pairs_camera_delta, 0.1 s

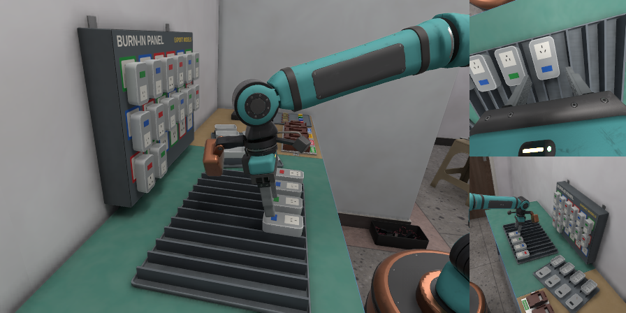R 80 100 643, 19 92 34, -19 37 -91, 69. Camera 437, 4 -92 -39

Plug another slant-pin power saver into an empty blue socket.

position x=+6 y=+11 z=+3 rotation rx=-0.3 ry=+0.5 rz=-1.4
